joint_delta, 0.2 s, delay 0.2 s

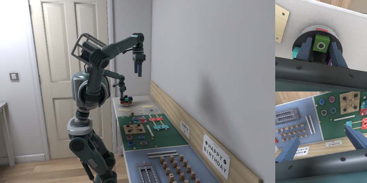R joints -9 140 45 95 -36 106 -142, 332 -251 1313, 0 0 -100, 0 100 0, 110. L joints 35 98 -57 91 96 -69 -7, 320 591 895, 0 1 -100, 1 100 1, 43. Torso joints 407. Base. Camera 97 -1482 1551, 18 94 -27, 98 -19 0

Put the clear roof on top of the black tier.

L514516525515506462505500 B500500500
